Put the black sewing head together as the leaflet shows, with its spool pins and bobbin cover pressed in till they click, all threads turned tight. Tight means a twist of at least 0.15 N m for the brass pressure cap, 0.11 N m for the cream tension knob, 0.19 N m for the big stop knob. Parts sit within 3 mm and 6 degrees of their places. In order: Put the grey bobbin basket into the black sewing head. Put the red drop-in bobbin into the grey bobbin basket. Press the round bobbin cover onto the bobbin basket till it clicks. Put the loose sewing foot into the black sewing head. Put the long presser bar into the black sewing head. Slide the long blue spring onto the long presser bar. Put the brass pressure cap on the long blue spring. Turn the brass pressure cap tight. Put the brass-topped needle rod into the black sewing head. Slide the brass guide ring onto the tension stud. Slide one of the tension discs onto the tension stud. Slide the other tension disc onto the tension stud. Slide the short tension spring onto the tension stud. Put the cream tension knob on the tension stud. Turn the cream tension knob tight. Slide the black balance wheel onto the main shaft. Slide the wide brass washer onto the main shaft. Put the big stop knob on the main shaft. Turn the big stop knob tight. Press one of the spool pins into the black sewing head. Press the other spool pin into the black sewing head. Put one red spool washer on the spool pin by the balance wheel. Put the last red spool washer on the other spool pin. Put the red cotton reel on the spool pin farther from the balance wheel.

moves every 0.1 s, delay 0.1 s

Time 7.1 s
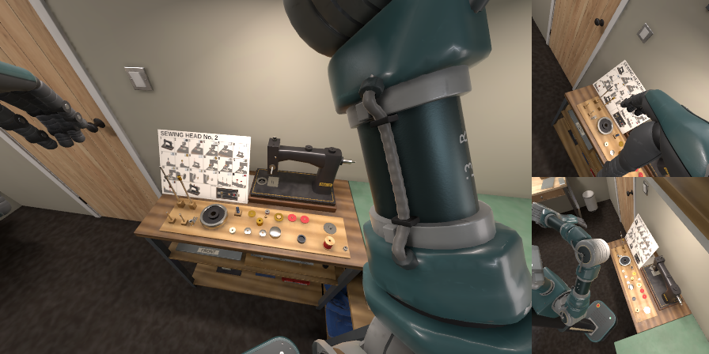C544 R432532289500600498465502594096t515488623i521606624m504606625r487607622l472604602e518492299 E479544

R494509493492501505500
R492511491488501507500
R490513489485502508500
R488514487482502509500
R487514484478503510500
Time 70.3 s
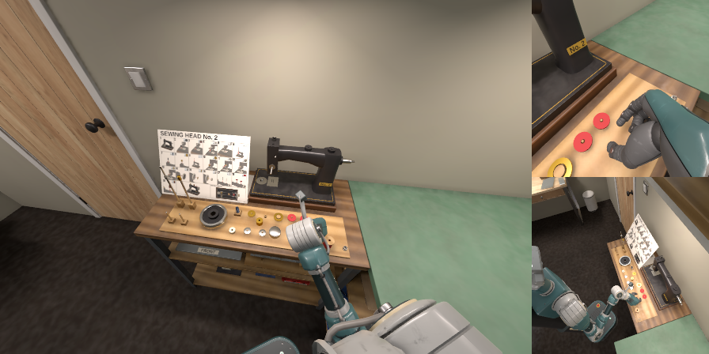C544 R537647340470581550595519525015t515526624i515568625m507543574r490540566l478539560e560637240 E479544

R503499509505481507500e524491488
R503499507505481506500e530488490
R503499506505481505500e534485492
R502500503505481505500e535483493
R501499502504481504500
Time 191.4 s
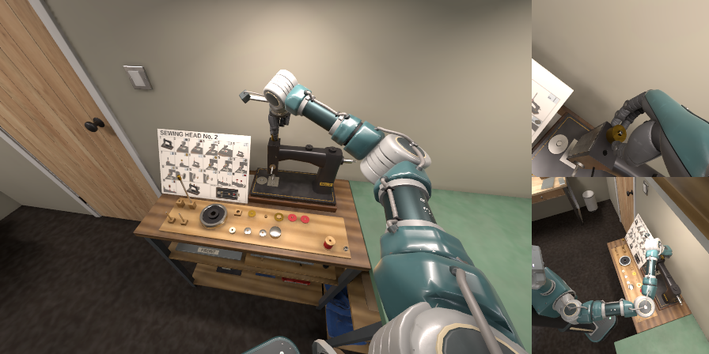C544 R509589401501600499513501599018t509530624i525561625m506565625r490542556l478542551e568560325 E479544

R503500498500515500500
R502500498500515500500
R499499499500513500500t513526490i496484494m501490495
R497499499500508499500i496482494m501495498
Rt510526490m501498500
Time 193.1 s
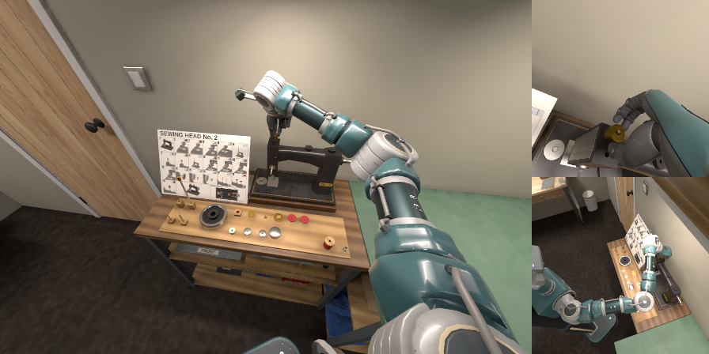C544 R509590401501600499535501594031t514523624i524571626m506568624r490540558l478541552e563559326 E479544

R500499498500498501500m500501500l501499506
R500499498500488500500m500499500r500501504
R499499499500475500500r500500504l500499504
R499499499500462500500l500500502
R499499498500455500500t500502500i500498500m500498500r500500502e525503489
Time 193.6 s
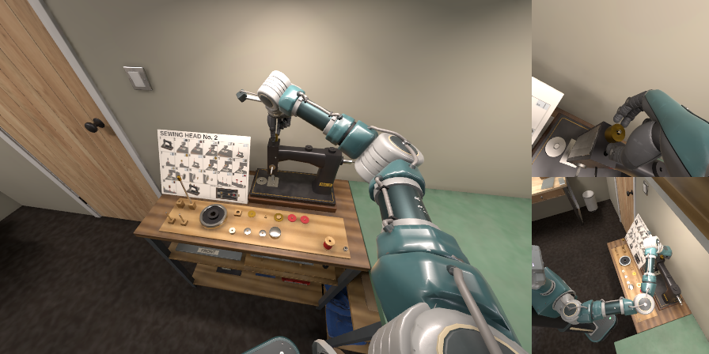C544 R509590401501600498512501599033t515523624i524570625m506571625r490540565l478539559e569561324 E479544

R499499498500458500500t500504500i500496500m500495500
R499499499500466501500t500504500
R498499499500480501500t500504500i500496500m500495500
Rt500503500i500496500m500495500
R499499498501499500500t500499500i500496500m500495500
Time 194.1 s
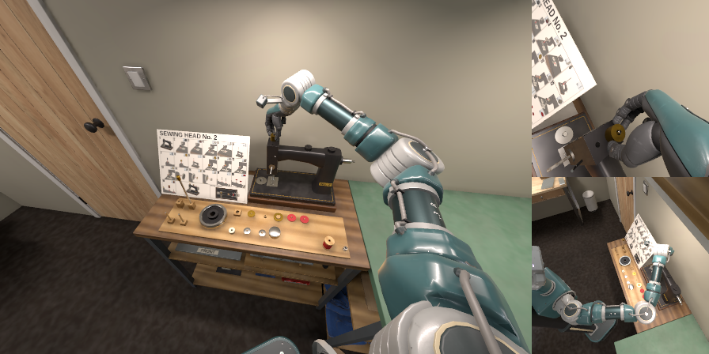C544 R508589401501600498457502590023t515527624i524566625m506565625r490540566l478539559e574561322 E479544

Rt500501500i500501500m500499500
R500499498t501509498i500498499m500497498r500500499l501500499
Rt501517496i499494498m500494497r500500497l501500497
Rt502521494i499491498m499490496
Rr500500497l501500497
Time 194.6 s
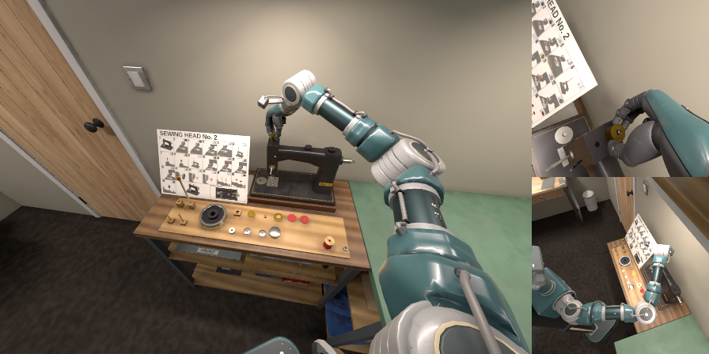C544 R509589401501600499457502590020t515529624i524564625m506564625r490540564l479539558e574561322 E479544

R499499499500502500500t501516495m500491497r500500497
R499499499500513500500t502517494i498491497m500491496r500500497l500500498
R499499498500524500500t502518494r500500497l500500498
R499499498500524500500r500500497l500500498
R500499499500518500500t505521493i498491497m500489496l500501498
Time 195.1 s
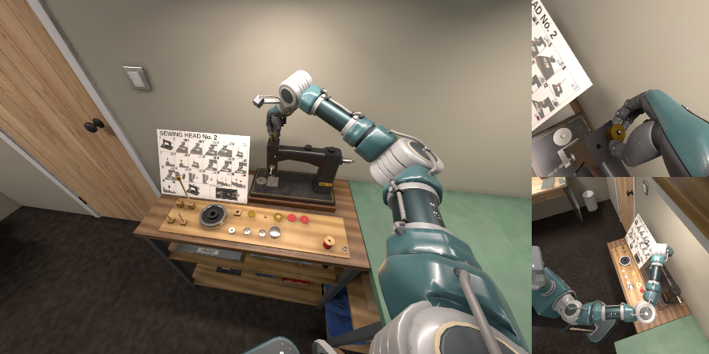C544 R509589401501600499477501597019t512529624i524563625m506564625r490540560l479539554e573561323 E479544

R501499499500515500500t507524492i498490497m500487495r500501498l500501498
R501499499500514499500t507527490i498489496m499486494
R501499499500514499500m499485494l500501499
R501499499500514500500t509526491i498490497r499501499l500501499e493496503
R502499499500514500500t511526490
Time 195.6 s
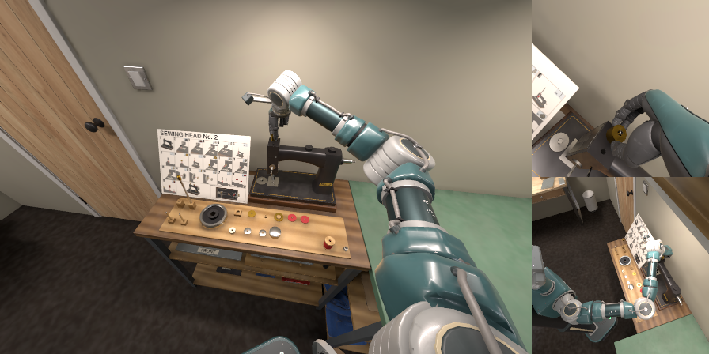C544 R509589401501600499502501600018t510530623i524562624m507565625r490541557l479541552e570560324 E479544

R502499498500514499500
R502499498500514499500t513527490m498484493r500501499
R502499499500515500500t515526490m498483492
R503500499500515500500
R504500498500514500500
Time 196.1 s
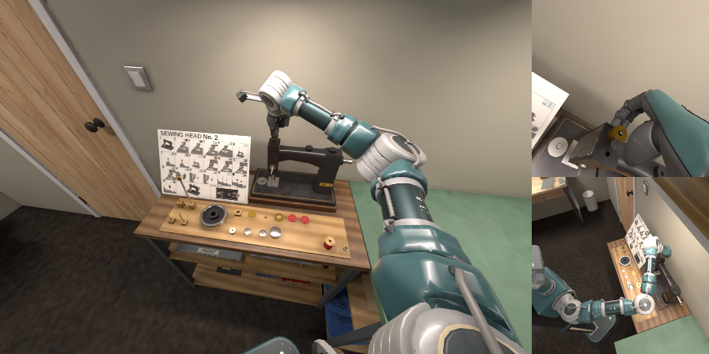C544 R509589401500600499525501597018t512531623i524561625m507566626r490542556l478541551e566559326 E479544

R502500498500509499500
Rt511525491i497489496m499484493r500501500
hold
hold
R500501499499505500500t509526490i497486495m500488495
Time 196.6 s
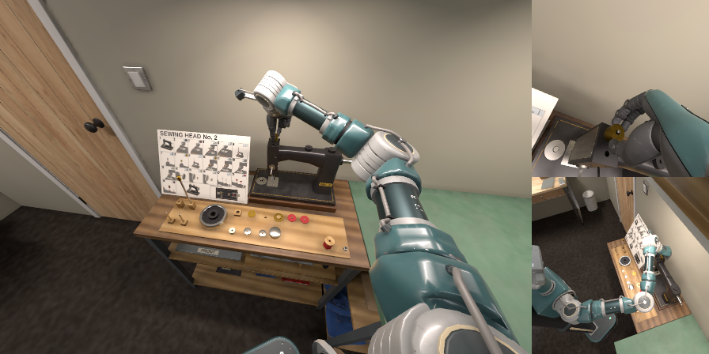C544 R509589401501600499534500594018t515530624i524563625m505562624r490543556l478541551e564559326 E479544

R500501499499509500500
R500501499500512500500
R500501499500512500500
R500501498500512500500
R498501499500512500500
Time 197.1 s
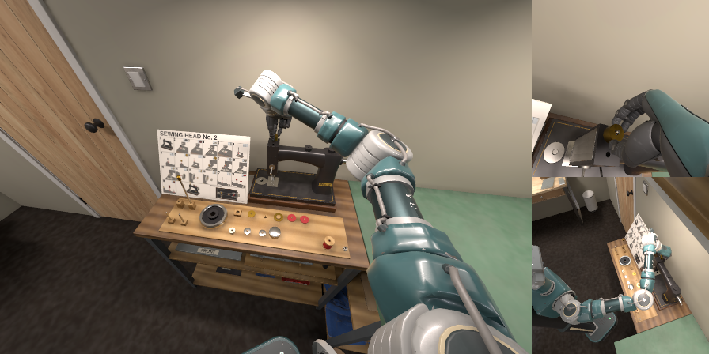C544 R509589401501600499548500587017t514530624i524563625m506561624r490543556l478541551e559559328 E479544

R498501499500512500500
R498501499500511500500
R498501500500507500500t512527490m500492496
hold
R498501499
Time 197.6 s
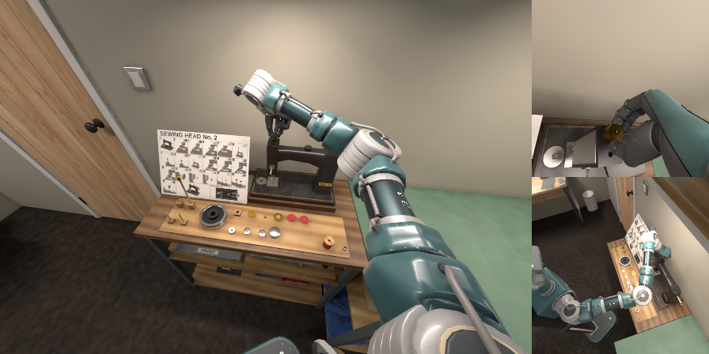C544 R509589401501600499562500579017t512530624i524563625m506560624r490543556l478541551e556559329 E479544

hold
Rt511521493i498489496m500494497
Rt504507498i499496499m500498499
Rt500499500i500501500m500501500
Rt500499500m500501500
Rt501499500i500502500m500502500
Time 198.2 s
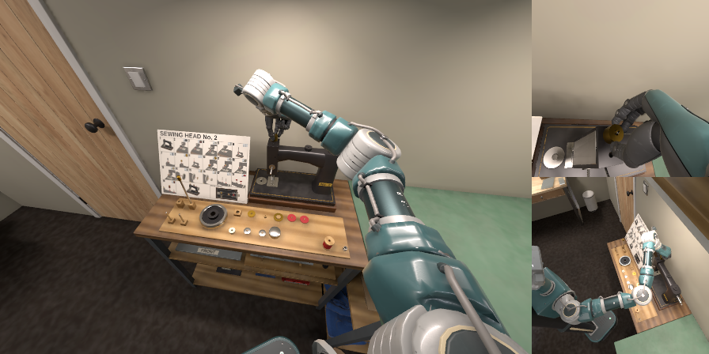C544 R509589401501600499562500578020t510527624i524564625m506561624r490543556l478541551e555559329 E479544

Rt502499500i500503500m500503500
Rt502495500i500506500m500507500r500499501l500499501
Rt504495500i500504500m500508501r500498504l501498503
Rt503497500i499502500m501506501r500499503l500498505
Ri499501500m501502501r500499506
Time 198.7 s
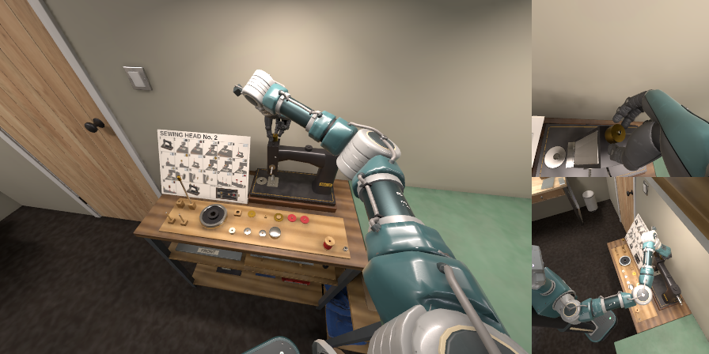C544 R509590401501600499562500578033t514522624i524570625m506570625r490541559l479539554e556559328 E479544

R500499498500498500500t501501500r500499505l500500502
R499499499500488500500r500499505l501500502e510498498
R499499499500476500500r500500502
R500499499500464500500r500500502l500500502
R500499498500456500500l500500502
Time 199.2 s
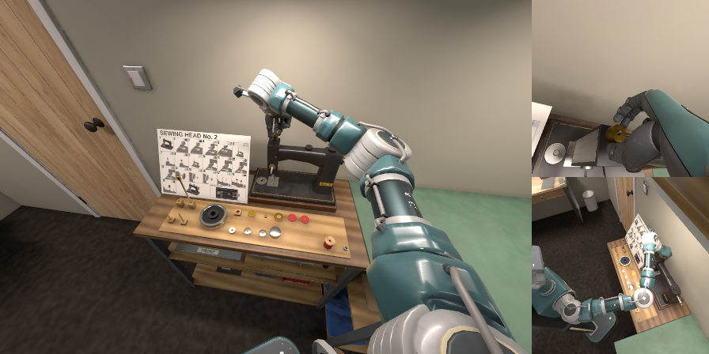C544 R509589401501600499536501593032t515523624i523570625m507570625r490540565l479539558e563559326 E479544

R499499498500452500500
R499499498500452500500t500501500i500499500m500497500e526502489
R498499499500458500500t500503500i500496500m500495500
R499499499500467501500m500495500
R498500498500481501500t500503500i500496500m500495500
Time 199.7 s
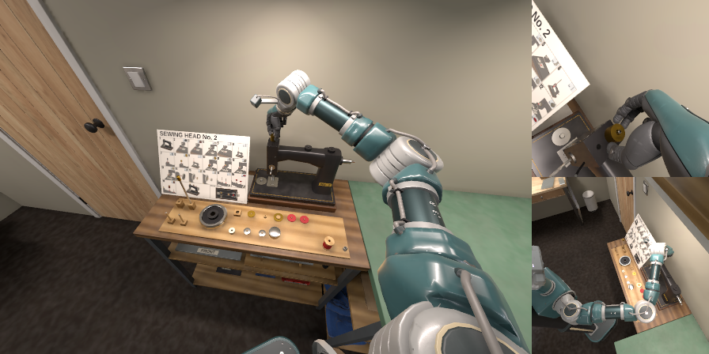C544 R508589401502600498462502593026t515526624i523567625m507566625r490540566l479539559e573561322 E479544

Rt500503500i500496500m500499500
hold
R499499498t500498500i500496500
Rt500503500i500499500m500497499
Rt501511498i499495499m500493498r500500497l500500498
Rt501514496i499494498m499492497l501500497
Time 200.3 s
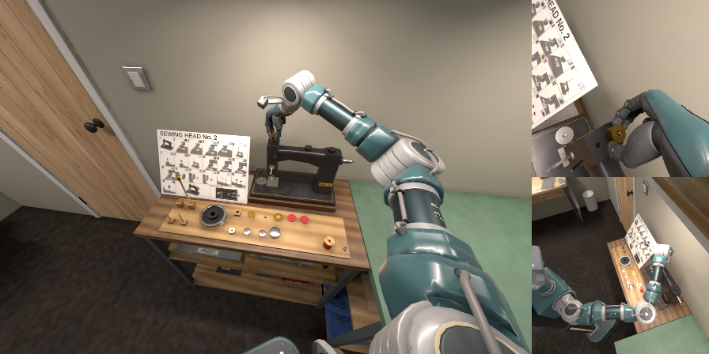C544 R508590401501600498457502590022t515528624i524564625m507565625r490540566l479539559e574561322 E479544

Rr500500497
Rt501514496i499492498m500491497r500500497l501501498
Rm500491497r500500497l501501498
Rt502515496r500500497l500500498
R499499497r500500497l500500498
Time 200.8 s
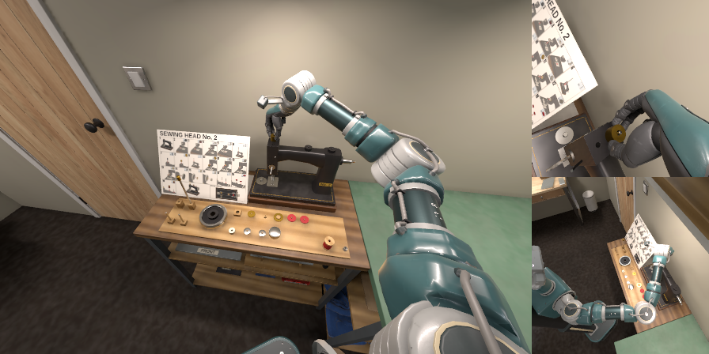C544 R508590401501600498457502590020t515528624i524563625m506564625r490540561l479540555e574561322 E479544

Rt502516496l500500498
Rt502517495i499492497m500490496r500501497l500501498
Rt502519495i499490497m500489496
Rl500501499
R499499497500507500500t503524492i498488496m499487495r499501499l500501499
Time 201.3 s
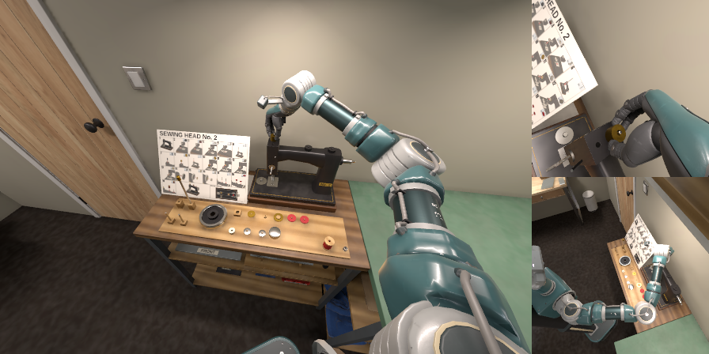C544 R508590401501600499457502590019t515529624i524563625m506564625r491541557l479541552e574561321 E479544

R499499498500519500500t503525491i497487495m499486494
R499499498500525500500r499501499
R500499498500521500500t506525491m500485494r500502499
R500499498500516499500
R501499498500514499500
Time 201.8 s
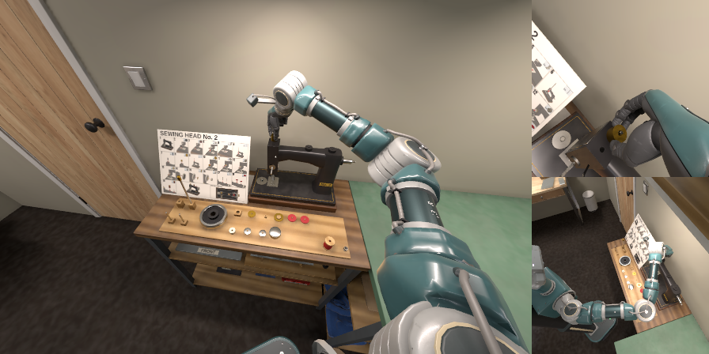C544 R508590401501600499488501599018t512530624i523562625m506565626r490543556l478542551e572560323 E479544

R501499498500514500500
R501499498500514500500
R502499498500514500500t511525491i498489496m499483492
R502499498500514499500
R502499498500514499500e492496503
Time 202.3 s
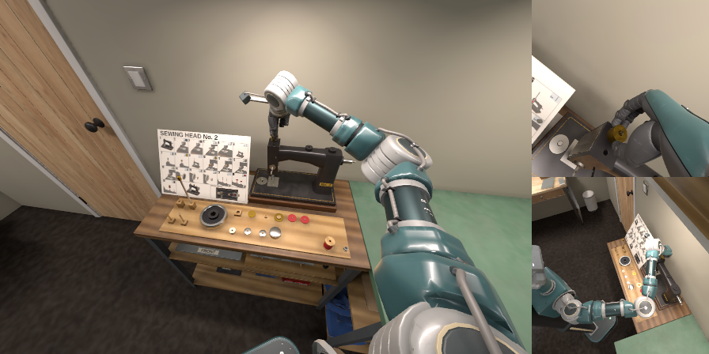C544 R508589401501600499511501599018t509530623i524561624m507566626r490543556l478542551e569560324 E479544

R502499498500515500500t514525491m499482492
R503499498500515500500
R504499498500515500500t508524491m498480491
R504499498499512499500
Rt500521492i498491497m498477490
